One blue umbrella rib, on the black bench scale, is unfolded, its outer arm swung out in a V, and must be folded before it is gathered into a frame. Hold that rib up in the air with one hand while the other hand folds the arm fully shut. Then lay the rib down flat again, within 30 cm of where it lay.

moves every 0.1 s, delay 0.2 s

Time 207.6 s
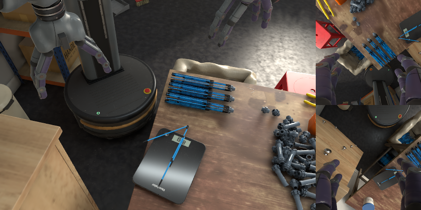C551 R446619369500600500585500553151t522413676i522587676m478587676r478413676e350570409 L565617417500600500415500447151t522588676i522412676m478412676r478588676e567568522

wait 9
Rt500501500i500499500m500499500r500501500 L499500500t500499500i500501500m500501500r500499500
R503499502499497500500t500509500i500491500m500491500r500509500 L495500499499498500500t500491500i500509500m500509500r500491500
R508499503499494501500t500512500i500488500m500488500r500512500 L490501498497495501500t500488500i500512500m500512500r500488500
R516500501497489502500t500511500i500489500m500489500r500511500 L481502497494491502500t500489500i500511500m500511500r500489500
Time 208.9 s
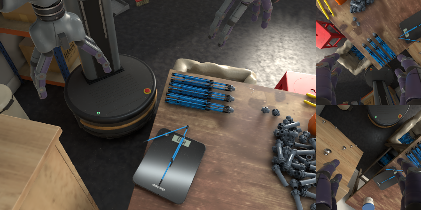C551 R447619369500600500585500553151t522413676i522586676m478586676r478414676e350570409 L564617417500600500415500447151t522587676i522413676m478413676r478587676e567568522

R524501499496485502500t500508499i500490499m500490499r500510499 L473504496491487502500t500492500i500511500m500511500r500489500
R526502495496483503500t500505500i500489500m500489500r500511500 L468505494490485503500t500495500i500511500m500511500r500489500
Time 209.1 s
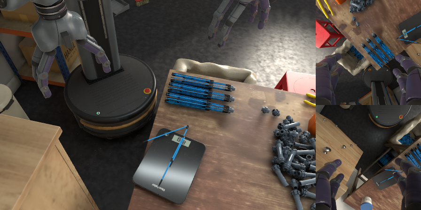C551 R449619369499600499581501558135t522423676i522577676m478577676r478423676e353569408 L561617416499600497418497443136t522578676i522422676m478422676r478578676e568568524

R524504491496482503500t500505500i500489500m500489500r500511500 L468504494490485504500t500495500i500511500m500511500r500489500
R523506488496482503500t500506500i500488500m500488500r500512500 L468504494491486505500t500494500i500511500m500511500r500489500
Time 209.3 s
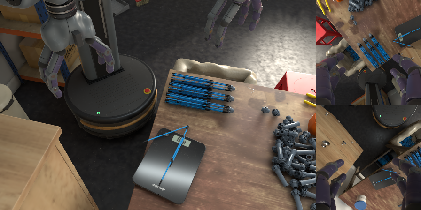C551 R453619369498600496576504565128t522426676i522573676m478573676r478427676e355568407 L557618415499600491423493437129t522574676i522426676m478426676r478574676e569569525

R522507488496482503500t500508500i500489500m500489500r500511500 L468505494491486505500t500493500i500511500m500511500r500489500
R521508487496483504500t500508500i500489500m500489500r500511500 L468505495490486506500t500492500i500511500m500511500r500489500
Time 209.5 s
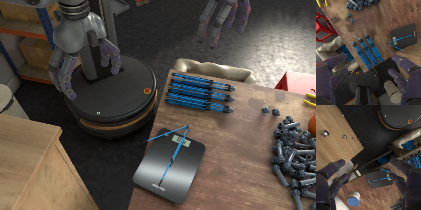C551 R460621366496600492563509577115t522430676i522565676m478565676r478435676e364567404 L548619413497598482433485427116t522570676i522435676m478435676r478565676e570570529

R520509486496483504500t500508500i500488500m500488500r500512500 L468506495490486507500t500492500i500510500m500510500r500489500e502501509
R520509485496482504500t500509500i500488498m500488498r500512498 L468506494491486507500t500491500i500505500m500505500r500495500e502502507
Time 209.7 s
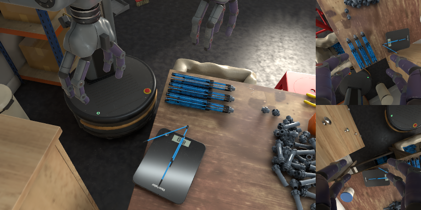C551 R463622364495599490555511583106t522434676i522559676m478559676r478441676e367567404 L542620412497597477440479423107t522567676i522440676m478440676r478560676e570571529

R519509485496482505500t500509500i500488492m500488492r500512492 L468506494491486507500t500491500i500504500m500504500r500496500e502503506
R518510484496483505500t500509500i500488486m500488486r500512486 L469507494491486508500t500491500
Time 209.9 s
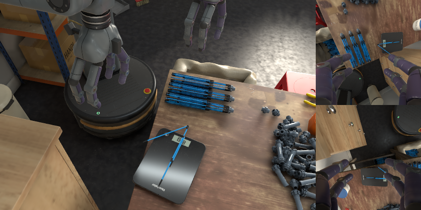C551 R469624360492599486540516590092t522440676i522551676m478551676r478449676e375567402 L534622410495594467452469418094t522560676i522447676m478447676r478552676e571572532

R518510485496483505500t500509500i500495492m500495492r500505492 L469508495491487509500t500497500i500511499m500511499r500489499
R518511485497483505500t500512493i500497493m500497493r500503493 L468508495491487509500i500501500m500501500r500499500
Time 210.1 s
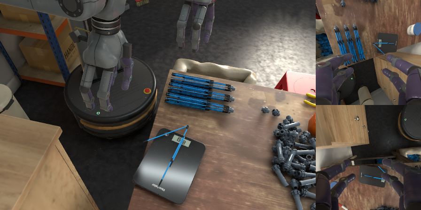C551 R472626357491598483529519594081t522445676i522545674m478545674r478455674e378567402 L528622409494592462460463416088t522556676i522448676m478448676r478551676e571572532

R518512485497483506500t500512487 L469508495491487509500t500495499i500506499m500506499r500494499
R517513484497483506500t500508494i500495496m500495496r500505496 L469509494491488510500t500498499i500496500m500496500r500504500
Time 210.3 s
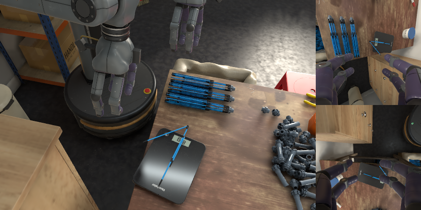C551 R477629353489597479513522597067t522452676i522538665m478538665r478462665e385567401 L520624407492588453475453415079t522552676i522454676m478454676r478546676e571573533

R517513484497483506500t500507502i500488495m500488495r500512495 L469510494491488510500t500498500
R517513485497483506500t500500499i500501500m500501500r500499500 L469511495492488510500
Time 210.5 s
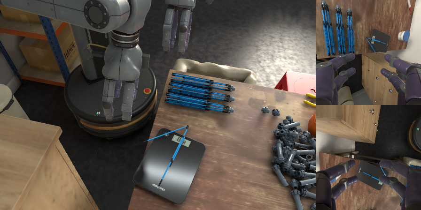C551 R480631350488596477502524597059t522459670i522537663m478537663r478463663e388567401 L514626406492585448484448416079t522552676i522454676m478454676r478546676e571574533

R516514486497483507500t500502496i500500501m500500501r500500501e522501502 L469511495492489511500e498501493
R515515485497483507500t500498494i500507502m500507502r500493502 L470512494491489512500r500501500
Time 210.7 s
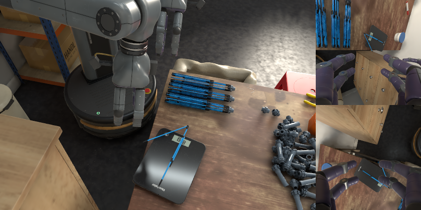C551 R483633346486595474488525596052t522462668i522533660m478533660r478467660e393568401 L508628404490581442496442419078t522549675i522453676m478453676r478547676e571575532

R516514485497483507500t500500495 L471514494491489512500
R515516486498484508500 L472517495492489512500
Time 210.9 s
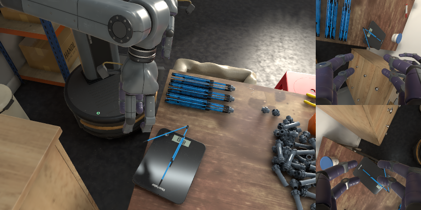C551 R488637342484594469471525592051t522464665i522534661m478534661r478466661e401569402 L499631402489575435511436424079t522550676i522451676m478451676r478549676e571575529

R514517486498484508500 L473519495492490512500
R514518487498483508500 L476522496492490513500
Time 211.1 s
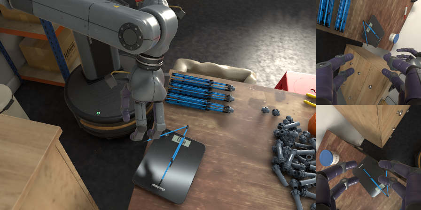C551 R491641339483592466458525587054t522463663i522536661m478536661r478464661e407571403 L493634401488570429523433430079t522550676i522451676m478451676r478549676e570578526

R514519487498484509500 L479524497492491513500
R513520488498484509500 L485522498493493512500
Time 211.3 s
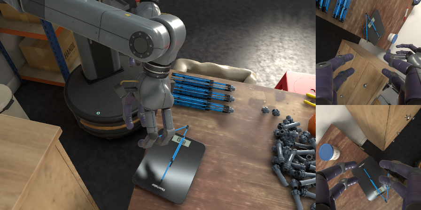C551 R493644336482591464449523583054t522463662i522537661m478537661r478463661e409572403 L488637400488566426531431434079t522550676i522451676m478451676r478549676e570579524

R513520489498484509500 L492519499495494509500e500519497
R511521490499484509500 L497514500496496506500
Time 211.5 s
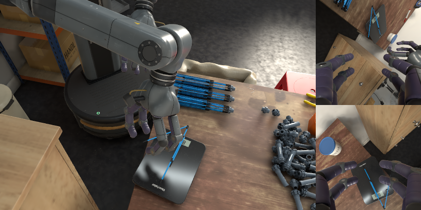C551 R497649333479589460435518574054t522463662i522537661m478537661r478463661e417576405 L482643399486559420545432442079t522550676i522451676m478451676r478549676e570587521

R511522490499484509500 L499509500497498504500
R510523491499485510500
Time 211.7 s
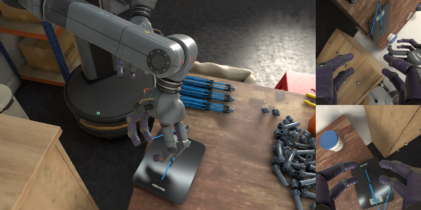C551 R500653330478587457425514565054t522463662i522537661m478537661r478463661e422579407 L481647398486555418551433446079t522550676i522451676m478451676r478549676e570590521

R510523493499486510500 L500501501500499500500
R507520494499489507500
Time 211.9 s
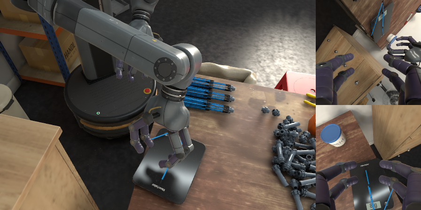C551 R502658328477586454417508556054t522463662i522537661m478537661r478463661e427583409 L481649398485553417554433448079t522550676i522451676m478451676r478549676e570592522

R504516496499493504500
R502510498
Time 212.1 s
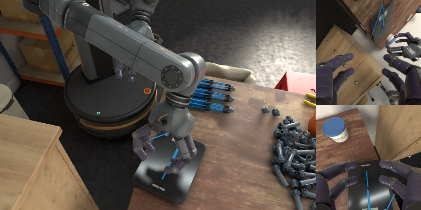C551 R504663326475584451412502547054t522463662i522537661m478537661r478463661e431586411 L481649398486553417554433448079t522550676i522451676m478451676r478549676e570592521

R502506499
hold
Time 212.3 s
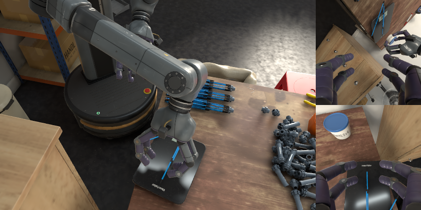C551 R505666326475583450410499544054t522463662i522537661m478537661r478463661e432588412 L481649398486553417554433448079t522550676i522451676m478451676r478549676e570592521

R501501500
R500500500
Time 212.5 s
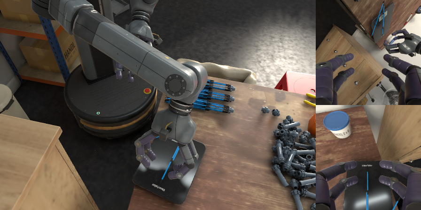C551 R505667325476583450410500544054t522463662i522537661m478537661r478463661e433588412 L481649398486553417554433448079t522550676i522451676m478451676r478549676e570592521

hold
Rt500502497i500496494m500496494r500504494
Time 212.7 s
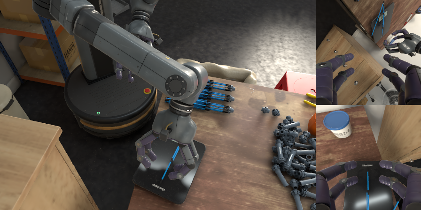C551 R505667325476583450410500544054t522463662i522537661m478537661r478463661e433588412 L481649398486553417554433448079t522550676i522451676m478451676r478549676e570592521

R501504500t500512494i500488494m500488494r500512494
R502509501
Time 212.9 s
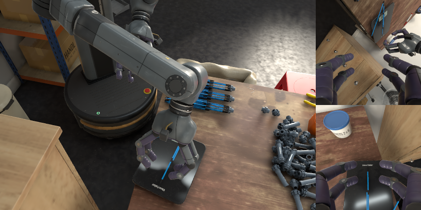C551 R505667325476583450410500544053t522464661i522536660m478536660r478464660e433588412 L481649398486553417554433448079t522550676i522451676m478451676r478549676e570592521

R503515501i500490499m500490499r500510499
R503518501i500495500m500495500r500505500
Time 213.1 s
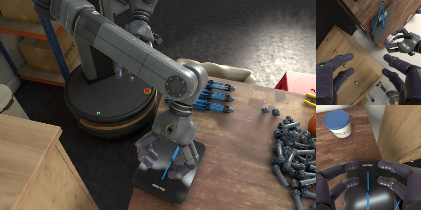C551 R506669325476583450410500544036t522473657i522528656m478528656r478472656e434590413 L481649398486553417554433448079t522550676i522451676m478451676r478549676e570592521

R502520501t500501500i500495500m500495500r500505500
R500520500t500505500i500496500m500496500r500504500
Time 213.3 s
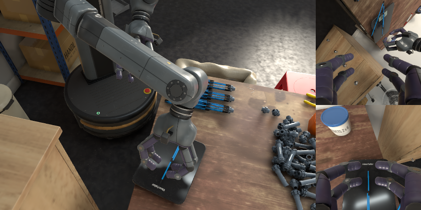C551 R506673326476583450410500544030t522475656i522524656m478524656r478476656e436592414 L481649398486553417554433448079t522550676i522451676m478451676r478549676e570592521

R500517500t500506499i500496498m500496498r500504498
R501514501t500502500i500498500m500498500r500502500
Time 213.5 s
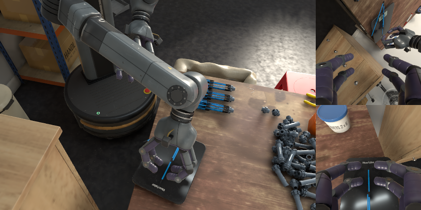C551 R506678326475583450410500544026t522476656i522522656m478522656r478478656e437595415 L481649398486553417554433448079t522550676i522451676m478451676r478549676e570592521

R500509500t500501499i500495498m500495498r500505498
R500506500t500505497i500489495m500489495r500511495
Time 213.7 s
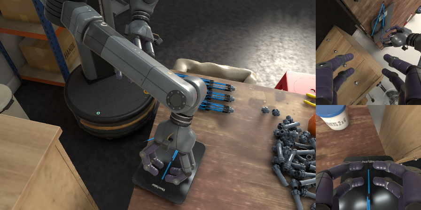C551 R507681326476583450410500544021t522480655i522520655m478520655r478480655e438597416 L481649398486553417554433448079t522550676i522451676m478451676r478549676e570592521

R500506500t500501500i500499500m500499500r500501500
R500507500i500504502m500504502r500496502
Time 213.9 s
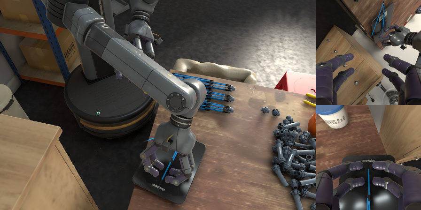C551 R506682326476583450410500544019t522479655i522518655m478518655r478482655e438598416 L481649398486553417554433448079t522550676i522451676m478451676r478549676e570592521

R500505500
Rt500499501m500506503r500494503
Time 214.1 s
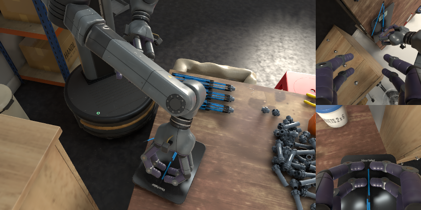C551 R507683326476583450410500544015t522481655i522516654m478515653r478485653e439599417 L481649398486553417554433448079t522550676i522451676m478451676r478549676e570592521

Rm500505504r500495504
Rm500506504r500495504
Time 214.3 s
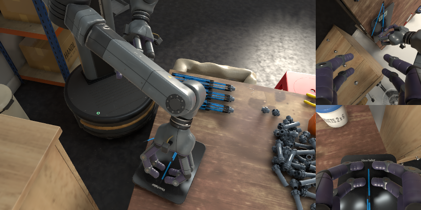C551 R507683326476583450410500544020t522480655i522519655m478516653r478483654e439599417 L481648399486553416554433449079t522550676i522451676m478451676r478549676e570592521

Rt500505500i500496500m500500503r500500503
Rt500506500m500498502r500503502
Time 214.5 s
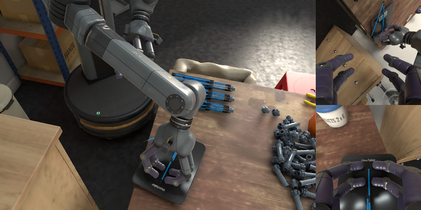C551 R507683326476583450410500544020t522480656i522520656m478517654r478483654e439599417 L481648399486553416554433449079t522550676i522451676m478451676r478549676e570592521

Ri500495500m500497501
Rt500504500i500495500m500496501r500504501
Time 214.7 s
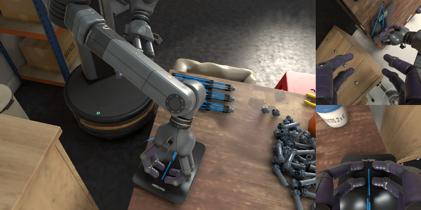C551 R507683326476583450410500544014t522484656i522517656m478517655r478483655e439599417 L481648399486553416554433449079t522550676i522451676m478451676r478549676e570592521

Ri500495501m500496501r500504501
Rt500503500i500495500m500496501r500504501
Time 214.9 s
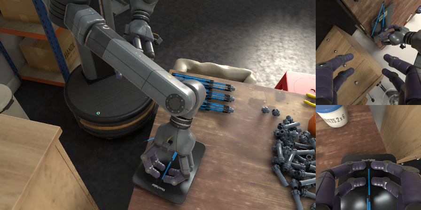C551 R507683326476583450410500544009t522486656i522515656m478515655r478485655e439599417 L481648399486553416554433449079t522550676i522451676m478451676r478549676e570592521

Rt500503500i500495500m500496501r500504501
Rt500503501i500495500m500496501r500504501
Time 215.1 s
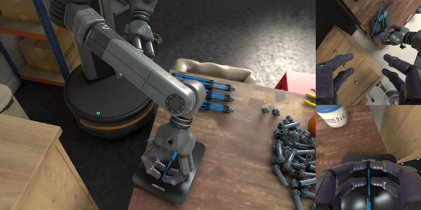C551 R507683326476583450410500544005t522488656i522512656m478513655r478487655e439599417 L481648399486553416554433449079t522550676i522451676m478451676r478549676e570592521

Rt500504500i500495500m500496501r500504501
Rt500504500m500496501r500504501
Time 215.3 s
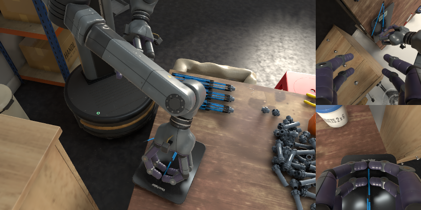C551 R507683326476583450410500544000t522490656i522509656m478511655r478489655e439599417 L481648399486553416554433449079t522550676i522451676m478451676r478549676e570592521

Rm500496501r500504501
Rt500501499i500497498m500498499r500502499
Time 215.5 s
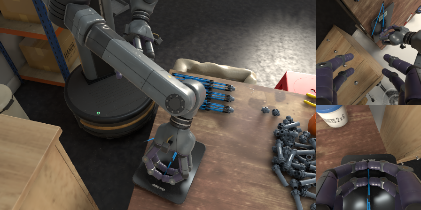C551 R507683326476583450410500544000t522491656i522508657m478510656r478491656e439599417 L481648399486553416554433449079t522550676i522451676m478451676r478549676e570592521

Rt500501498i500496497
Rr500502498
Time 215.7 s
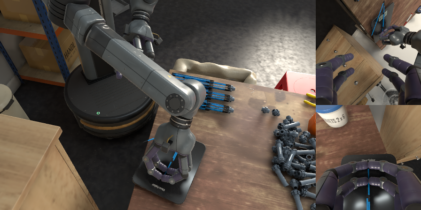C551 R507683326476583450410500544000t522492657i522508657m478509656r478491656e439599417 L481648399486553416554433449079t522550676i522451676m478451676r478549676e570592521

hold
R500504500t500501499
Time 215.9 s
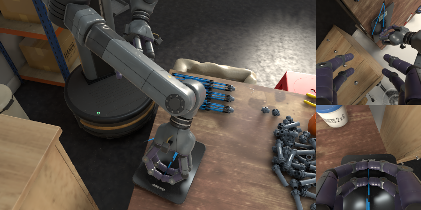C551 R507683326476583450410500544000t522491656i522507656m478510655r478491655e439599417 L481648399486553416554433449079t522550676i522451676m478451676r478549676e570592521

R500501500
R500497500
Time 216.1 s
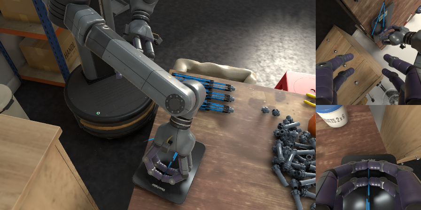C551 R507683326476583450410500544000t522491656i522507656m478510655r478491655e439599417 L481648399486553416554433449079t522550676i522451676m478451676r478549676e570592521

R500493500t500501499i500498498
R500489500500500500500
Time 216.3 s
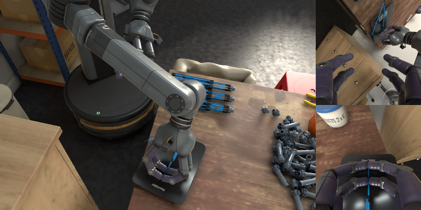C551 R507683326476583450410500544000t522491656i522507656m478509655r478491655e439599417 L481649398486553417554433448079t522550676i522451676m478451676r478549676e570592521

R500486501504500498500i500498499
R499485501508500496500
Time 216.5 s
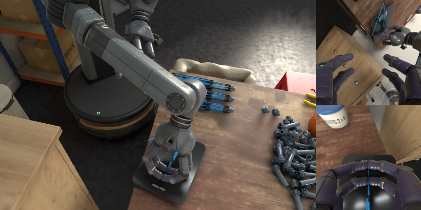C551 R507681326476583450410500544000t522491655i522507655m478509655r478491655e438597416 L481649398486553417554433448079t522550676i522451676m478451676r478549676e570592521

R500483501509500496500
R501482503508500496500 L500501499
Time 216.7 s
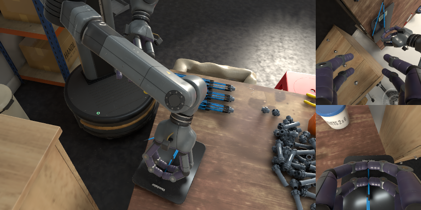C551 R507677326478587455410500544000t522491655i522507656m478510655r478491655e436595414 L481648398486553416554433448079t522550676i522451676m478451676r478549676e570592521

R502481504509500496500 L502502498
R502480504509500496500 L503505496
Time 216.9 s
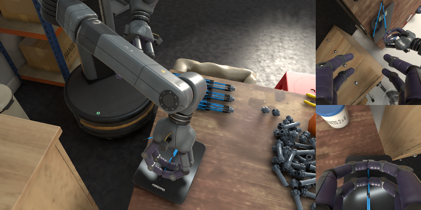C551 R507674327481590460410500544000t522491655i522507656m478510655r478491655e435593413 L481649398486553417554433448079t522550676i522451676m478451676r478549676e570592521

R501477503506500497500 L505510492
R499472500 L507514489
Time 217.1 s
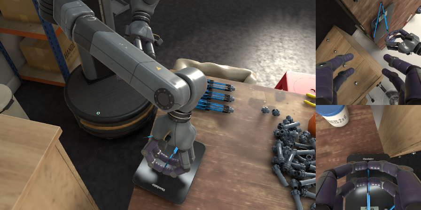C551 R508669328484593466410500543000t522491655i522507656m478510656r478491655e435592413 L482650397486553417554433448079t522550676i522451676m478451676r478549676e569593521

R497461500502500499500 L508515487
R496452500503500499500 L509515486e498503494
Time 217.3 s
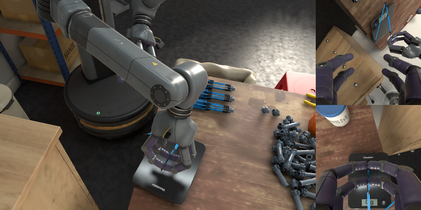C551 R508663328485594468410500543000t522491655i522507656m478510656r478491655e433589412 L483653395486553417554433448079t522550676i522451676m478451676r478549676e569594520

R494454500503500499500 L509513485e498500493
R493464499 L509510484
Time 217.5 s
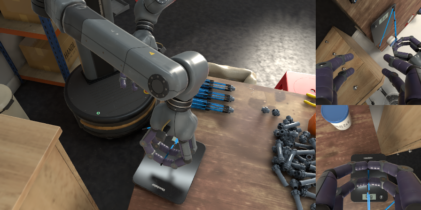C551 R507653328486594470410500543000t522491655i522507656m478510656r478491655e431584411 L485656392486553417554433448079t522550676i522451676m478451676r478549676e569595519

R495476499502500500500 L508507485
R497487500 L507504488
